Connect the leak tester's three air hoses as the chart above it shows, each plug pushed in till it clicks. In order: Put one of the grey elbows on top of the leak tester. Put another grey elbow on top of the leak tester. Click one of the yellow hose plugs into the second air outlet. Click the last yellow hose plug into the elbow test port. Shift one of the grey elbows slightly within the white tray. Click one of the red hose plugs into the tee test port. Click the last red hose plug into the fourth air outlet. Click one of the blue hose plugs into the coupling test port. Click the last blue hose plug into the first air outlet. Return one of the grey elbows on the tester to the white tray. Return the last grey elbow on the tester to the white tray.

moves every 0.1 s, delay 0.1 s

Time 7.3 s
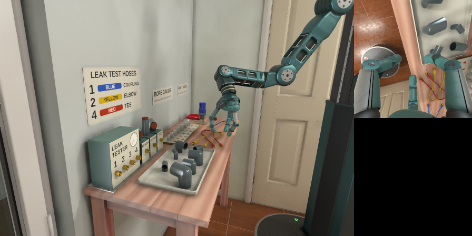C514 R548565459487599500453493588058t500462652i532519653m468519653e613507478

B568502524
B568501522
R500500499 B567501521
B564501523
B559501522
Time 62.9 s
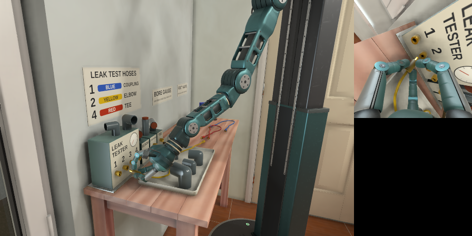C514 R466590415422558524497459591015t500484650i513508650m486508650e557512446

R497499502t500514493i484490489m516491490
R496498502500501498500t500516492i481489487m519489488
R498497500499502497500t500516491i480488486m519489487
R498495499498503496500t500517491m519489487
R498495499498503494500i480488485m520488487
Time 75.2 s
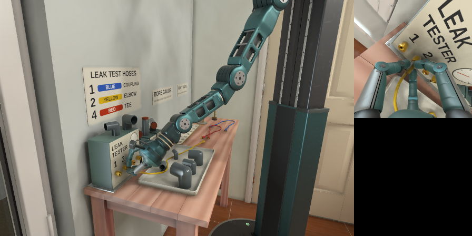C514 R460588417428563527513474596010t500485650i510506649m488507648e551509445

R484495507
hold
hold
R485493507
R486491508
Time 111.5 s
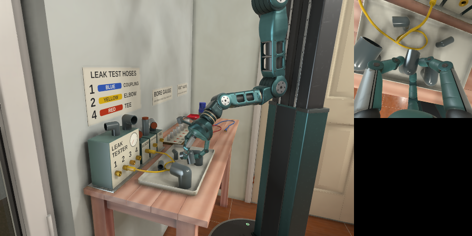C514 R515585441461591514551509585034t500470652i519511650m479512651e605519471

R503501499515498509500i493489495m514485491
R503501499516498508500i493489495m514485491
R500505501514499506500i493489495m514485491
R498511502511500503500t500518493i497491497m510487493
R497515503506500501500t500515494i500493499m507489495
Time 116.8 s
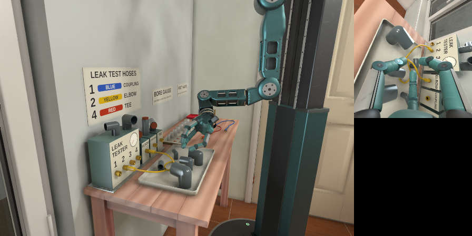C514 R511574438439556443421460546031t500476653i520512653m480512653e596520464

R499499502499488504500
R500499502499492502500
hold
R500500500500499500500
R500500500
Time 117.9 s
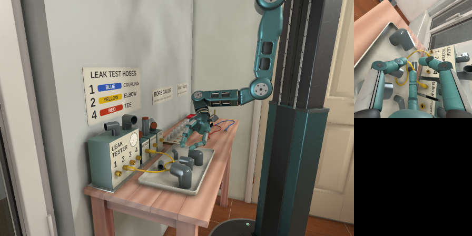C514 R511573440446552434417457535031t500476653i520512653m480512653e589521466

R499500501 B501500465
B501500459
B501500452
B501500446
B501500440
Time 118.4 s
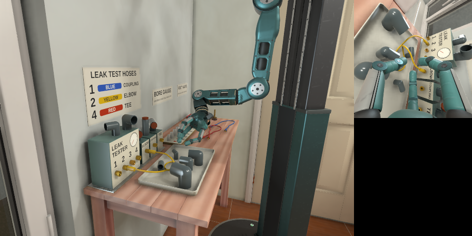C514 R507573454437552442422457546031t500476653i520512653m480512653e588521469

R501500501 B501500435
B501500431
B501500427
B501500423
B501500421
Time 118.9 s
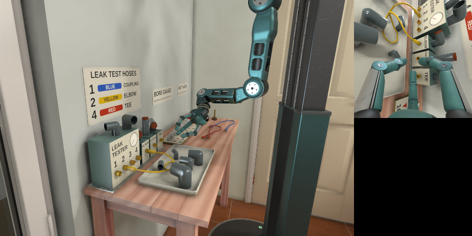C514 R506573481424552460436457564031t500476653i520512653m480512653e587521474

B502500419
B502500417
B501500418
B501500418
B502500419
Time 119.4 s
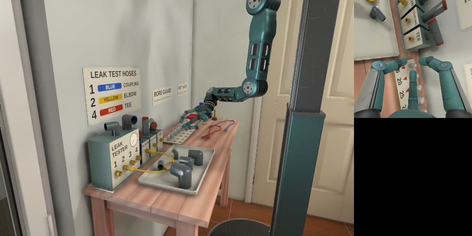C514 R513573511416552485459457580031t500476653i520512653m480512653e589521480

B502500421
B501500424
B501500427
B501500431
B501500436
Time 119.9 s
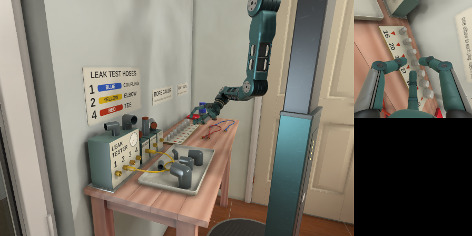C514 R528573538415552510485457589031t500476653i520512653m480512653e591521485

B501500441
B501500447
R499500500 B501500454
B501500460
B500500467
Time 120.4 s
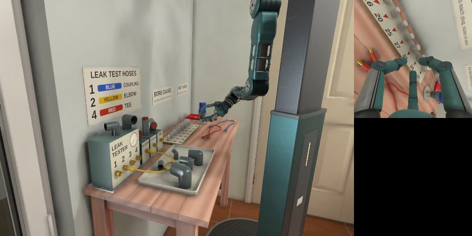C514 R544573553419552528504457590031t500476653i520512653m480512653e594521489

B500500474
B500500482
R499500499 B501500490
hold
hold
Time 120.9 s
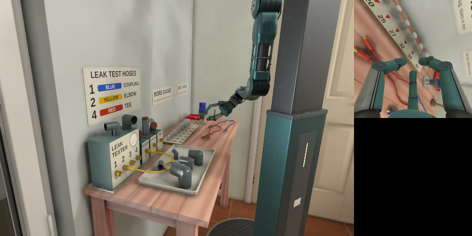C514 R551573559422552536512457589031t500476653i520512653m480512653e596521490

hold
hold
hold
R500503499500497500500
R500506499500493500500
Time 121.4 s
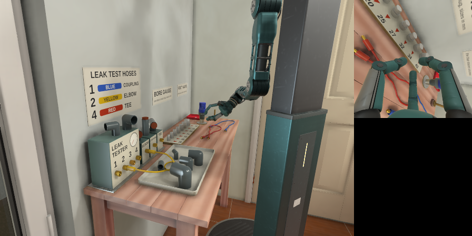C514 R551573559422552536512457589031t500476653i520512653m480512653e596521490

R501509499500489501500
R502511498500486501500
R502512497500483500500
R502511497500482500500
R502510497500482500500
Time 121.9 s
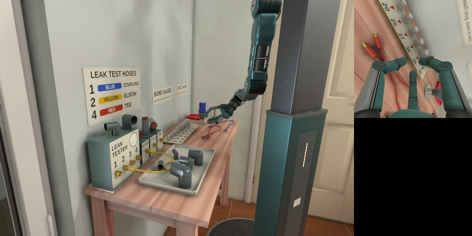C514 R552578557416551518493457590031t500476653i520512653m480512653e596520500

R503509496500482499500
R503508496500482499500
R503507496500482499500
R504506496500482499500
R505505496500482499500
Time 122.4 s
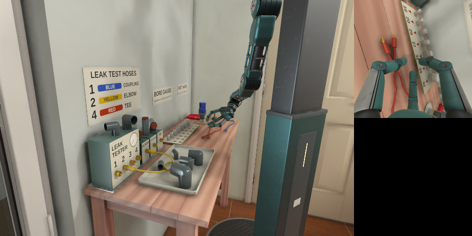C514 R553583554415551488463456582031t500476653i520512653m480512653e596516516

R505503495500482498500
R505502495500482498500
R505501495501482498500
R505501495501483499500
R505502495501484499500
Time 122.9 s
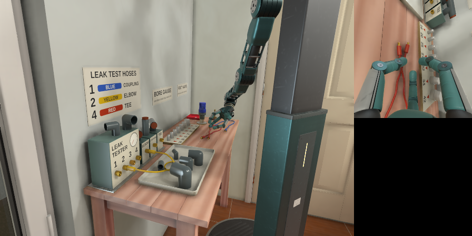C514 R556585550425553460436457564031t500476653i520512653m480512653e593511530

R505501496501485498500
R503501497500488499500
R502501498500492499500
hold
R500500499
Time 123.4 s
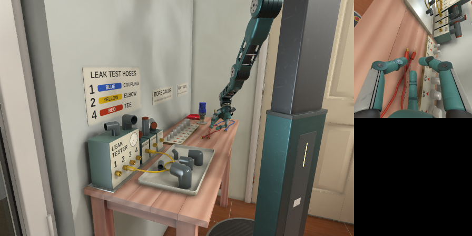C514 R559586548438554444422458546031t500476653i520512653m480512653e589505538

R500500499500500500500
hold
hold
R498501500501497499500
R496502498502494498500
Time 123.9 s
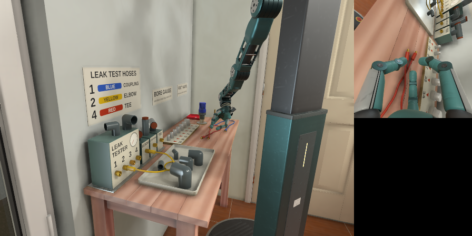C514 R559586548438554443421458545031t500476653i520512653m480512653e588505538

R494503496503491497500
R492505495504489497500
R491506495505487496500
R491506494506485496500
R490506494506484496500
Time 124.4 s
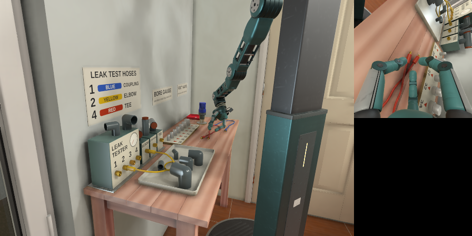C514 R556588545452561437412460528031t500476653i520512653m480512653e582505537

R490506493506485496500
R490505494507486497500
R492506493506486498500
R493505494505488498500
R495505495504491498500
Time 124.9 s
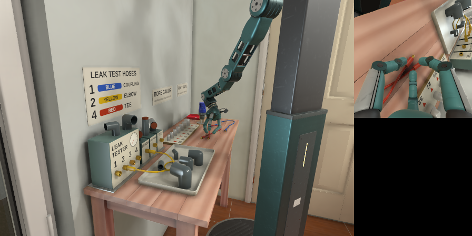C514 R552592542475571434407465497031t500476653i520512653m480512653e574507531

R499508495
R502509494501499500500
R506507495
R509504497
R510502498
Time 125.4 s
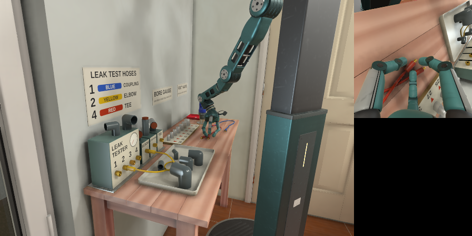C514 R552596539482574436407467488031t500476653i520512653m480512653e573508528

R510502498
R507501499
hold
hold
hold
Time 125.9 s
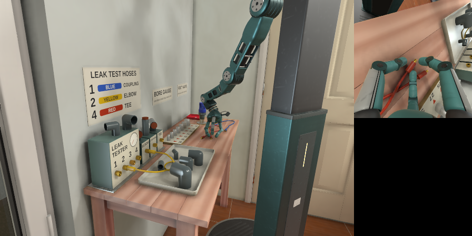C514 R555596538481574436407466488031t500476653i520512653m480512653e576510525

R503504501500499499500
R504506502500498499500t500504500i497498500
R503506502t500506500i495497500
R502504501t500506500
R502504500t500506500i495497500
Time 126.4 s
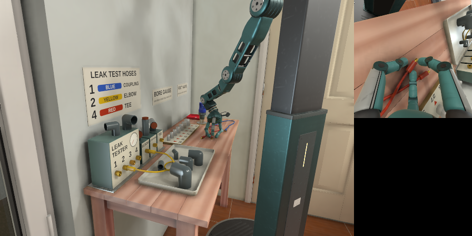C514 R556597539483574435407466486026t500479653i518510653m481511652e575509528

R503504500500500499500t500502498i497498498m502499499
R503504500t500505497i493496496m506496498
R503504500t500507495i489494493m511494495
R501502500t500508496i489494494m512493495
R500502500i492495495
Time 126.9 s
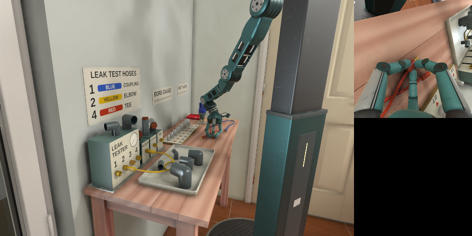C514 R556599539483574435407466486013t500486651i510506650m484509650e574508529

Ri493496496m510494495
R500503500500500500500
Ri495497498
hold
Rm510494494
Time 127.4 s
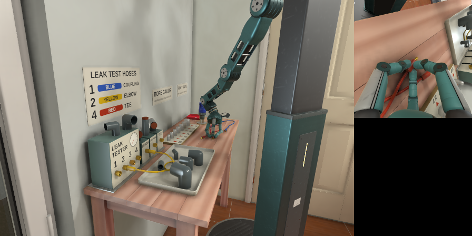C514 R556599539483574435407466486011t500486650i509505648m485509650e573506531

hold
R500502500
R500496500501501500500
R499489500501502500500
R495480499500506500500t500505497i500499500m508494496
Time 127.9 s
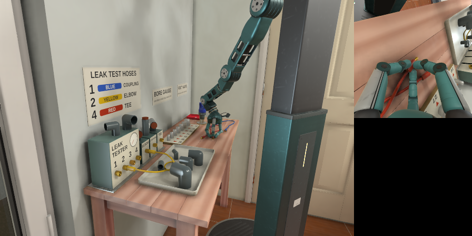C514 R556598539483574435407466486009t500486650i507504648m485509650e574508529

R488476500500510500500t500504498i504502502m505495497
R472483501499514500500t500505497i502501501m507494496
R456493502499517501500t500507497i500500501m508493496
R448497503499519501500t500508496i496497498m509492495
R449498502499519500500i497497498m509492495
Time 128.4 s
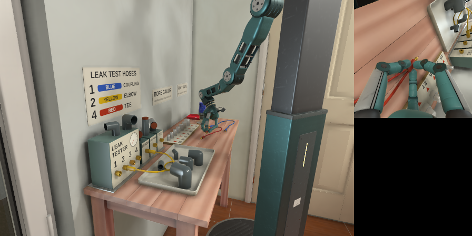C514 R544589539470574440406466506011t500486650i508505649m485508650e575510525

R453497499499519500500t500509496i496497498m510492495
R458497495499519501500t500510496i497498499m510491495
R465497489499519501500i498498499m510491494
R472497485500519501500i499498499m510491493
R479498481500519502500i499498499m510490493
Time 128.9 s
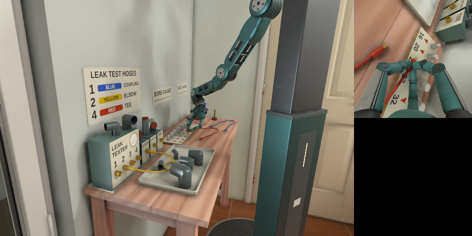C514 R519588538450573453414466539008t500486651i506504648m486508650e567507526

R484498477499518502500i499498499m510490494
R489499472499518502500i499498499m509490494
R493499470499519502500i499498500m509490494
R496498469499519502500i499498500m509489494
R496498469499518502500t499510495i500498500m509489494
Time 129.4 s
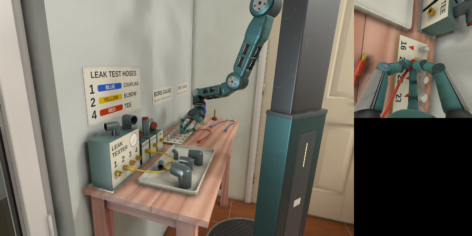C514 R510587525435572474434465566008t500486651i506504648m486508650e579517507

R496498468500519502500i500498499m509489493
R495498468500519502500t499509495i502499500m508490494
R495499468499518502500t499510495i500498500m509489493
R496499468499518502500t499510494i500498500m509489493
R496499468500519502500t499510494i501498500m509489493
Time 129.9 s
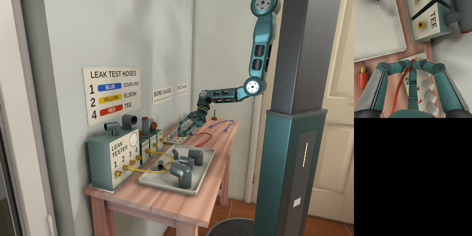C514 R507586508428570498462464585008t500486651i507504648m486508650e595521490

R495498469500519502500t499510494i501499500m509488493
R495498469500518502500i501499500m509488493
R494499470501518501500t499510495i502499501m509488493
R490500475500516501500t499511495i502499501m509488493
R484501481499513502500t499507496i505501502m506492496
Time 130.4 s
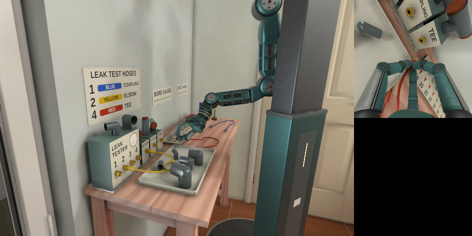C514 R505585492431568524495462592009t500486651i507504648m486508650e607520488

R481502491499508501500t499507496i504500502m506492496
R482502500500503500500t499507496i504500501m506492496
R489502503500501500500t500505498i498499498m505495497
Rt500503499i498499499m503496499
Rm503496498
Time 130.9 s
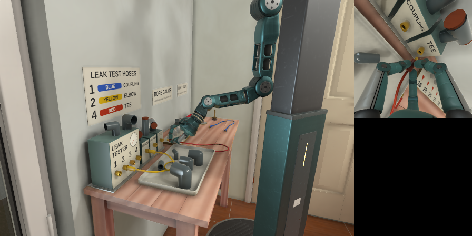C514 R497586488433567533508462592011t500486651i510506650m485508650e599521490

Rm503496498
Rm504495498
Rm504495498
Rm504495498
Rm504495498
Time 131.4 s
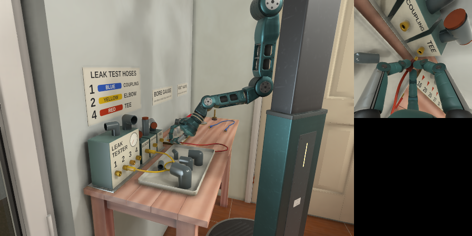C514 R497586488433567533508463592011t500485651i508505649m485509651e599521490

Rm504495498
Rm504495498
R499500500499501499500m504495498
R496500501498503497500m504495498
R494500502498504495500m504495498
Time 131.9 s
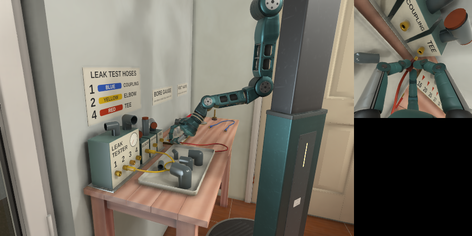C514 R497586488434567533508463593011t500485651i508505649m485509651e599521490

R493501502497504494500m504495498
R492501503498504496500m504495497
R492500503499503498500m504495497
R494499502499501499500m504495497
Rm503496498
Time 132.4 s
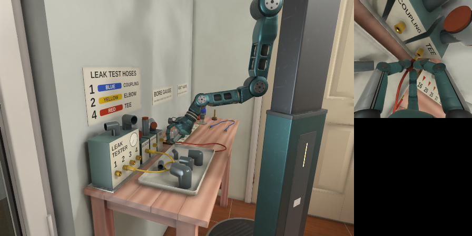C514 R493586489441573534512466593011t500485651i508505649m485509651e593521489

Rm503496498
Rm503495498
Rm504495498
Rm504495498
R499500501500499500500m504495498
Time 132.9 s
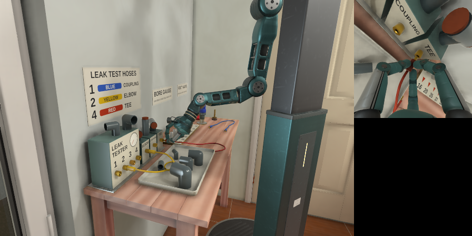C514 R492586489442574534512466593011t500485651i508505649m485509651e592521489

R498501501501498501500m504495498
R496501502m504495497
R494500502m504495497
R495499502m504495497
Ri501501500m504495497
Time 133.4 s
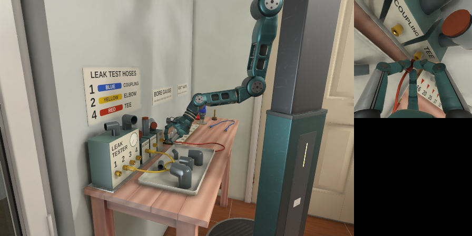C514 R491587490440573533510466593011t500485651i508505649m485509651e590521489

R497499501t500505498i498499499m505494497
Rt500506497i496498498m507493496
Rt500508497i495497497m508492495
Rt500509496i494497496m510490494
R498499500i494496496m510490493
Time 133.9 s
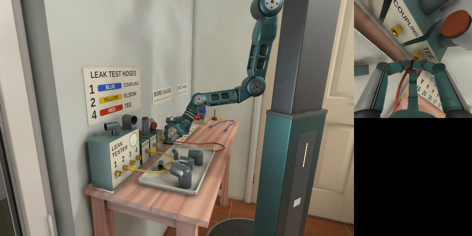C514 R491586490441573533510466593010t500486651i507504649m485509651e590521489

Rm510490493
R497499501i496498498m510490494
Rm510490494
Rm510490493
Rm510490493
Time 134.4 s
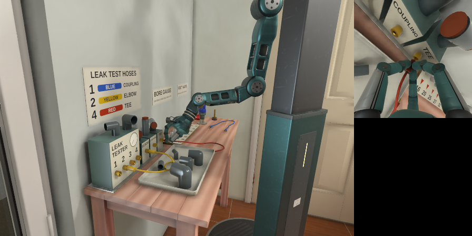C514 R491586490440573533510466593008t500486651i506503648m486508650e590521489

Ri497498498m510489493
Rm509490493
R498500501500500502500m509489493
R500500500501501503500m509489494
R502500499502501504500t500509495i498498499m509489494
R503500499502501505500i498498499m509489494
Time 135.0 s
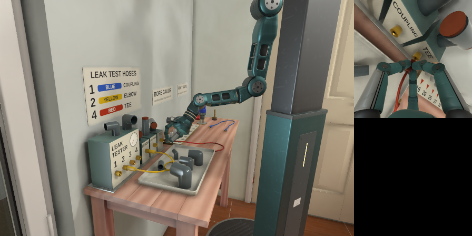C514 R491586490439571534512465593008t500486651i505503647m486508650e591521489

R503500500t500506497i504501502m505492496
Rm505492496
Ri504501502m505492496
Ri498499499m506492496
Rt500503499i501500501m503496499
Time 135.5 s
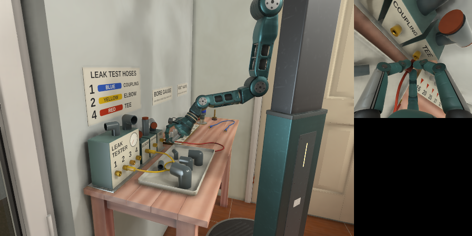C514 R492586490436568536514464592010t500486651i508505649m485508650e594521489

R499500499m503496499
R499500499499500498500m503496498
R499500499t500505498i500500499m505495497
R498500500i499499499m505495497
R497501501m505495498
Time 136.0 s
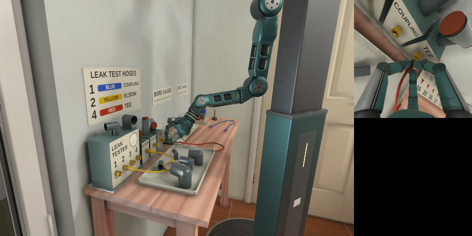C514 R491586489438570535513465593010t500486651i508505649m485509651e593521489

R496500502m505495497
Rt500505498m506493497
R497499501500500500500t500506498i498499500m507492496
Rt500508497i496497498m509492495
R497500501t500509496i495497497m510491494
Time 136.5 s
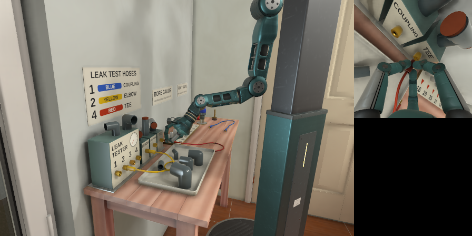C514 R491586490438570535513465593010t500486651i507504649m485509651e592521489

Rt500510495i493496496m512489493
Rt499516491i485492490m519485487
R497500501t499520488i481489485m524483482
R497501502i483490487m524483482
R496501502i486492489m523483482
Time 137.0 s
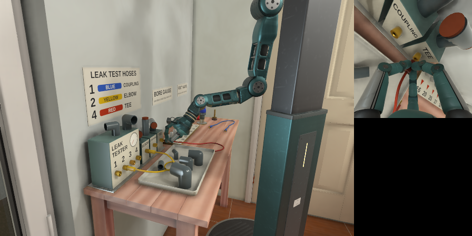C514 R490586490438570535513465593005t500488651i503502646m486508650e591521489

Rt499520488i487493491m523483482
R495501502t499520487m523482482
R494501503t499521487m524482481
R493501503t499519489i491494495m521483484
R492501503t499515492i496497499m517485488
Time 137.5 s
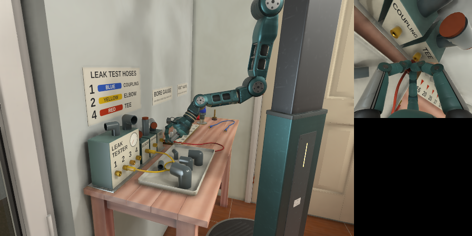C514 R490586490438570535513465593003t500488651i502501645m487508650e591521489

Rt499511494i501500502m512487491
Rt499508496i508504506m507490495
Rt499504498i510505507m503495498
Rm503495498
Ri500500499m505495497
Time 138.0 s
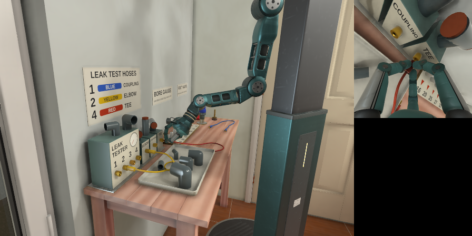C514 R490587490438571535512465593010t500487651i509505650m485509651e590521489

Ri495497497m507494496
Rt500506498i494497497m509493496
Rt499507497m509492495
Rt499508496m510491494
R495498502500500500500t499509496i496498498m511490494
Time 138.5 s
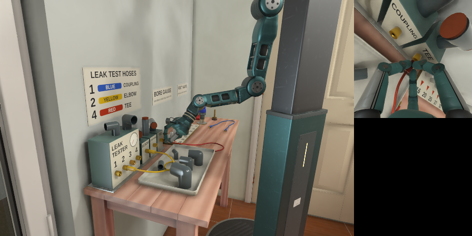C514 R489587490438571535513465593008t500487651i507504649m485509651e590521489

R495497502500500499500i495497497m512490493
R494497502t499510495i494497496m513489492
R494497503500500500500t499511494i494497496m513488491
R493497503499500499500t499512494i494497496m514488491
R492497503t499512493m515487490
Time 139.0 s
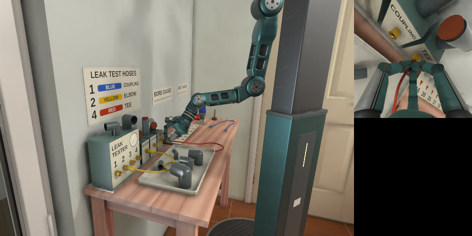C514 R489586490440572534511466593005t500488651i504502647m486508650e589520489

Rt499513493i494497496m516486489
Rt499514492i494496496m517485488
Rt499515492i493496496m517485488
Rt499515492m518484487
R495500502t499516491i492495495m519484486
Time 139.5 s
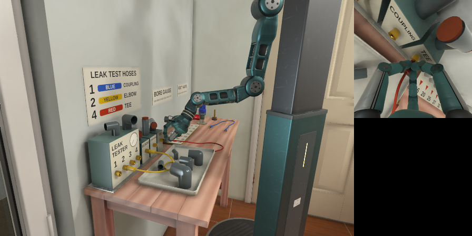C514 R489585490441573534511466593004t500488650i503502647m486508650e588520489

R497502501t499517490m520483485
R498503500t499510495i495497497m511490493
Rt500501500i499500500m501499500
R498501501t500499500i501500500m499501500
R499501501t500499500i502501500m499501500
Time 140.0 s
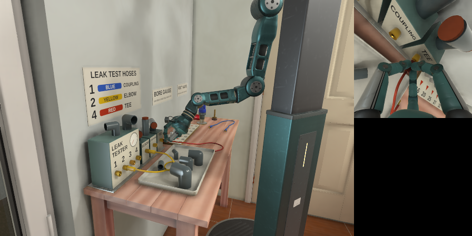C514 R489586490440573534511466593006t500487651i503502647m485509651e589520489

Rt500498499i503502500m499501499
R500500500t500498499i503502500m499501499
R501501499501498502500t500492500i511506502m494503500
R503503499503493505500t500492501i513507504m493504501
R504503499503492505500t500493502i512507504m494504502
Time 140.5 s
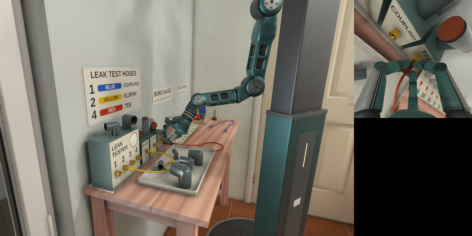C514 R489586490438571533510465593019t500481651i510506648m481511650e590521489

R503501500502496503500i508504503
Rt500498501m499500501
Rm501499500
Ri502501501m502499500
R500501500500499501500m502499500
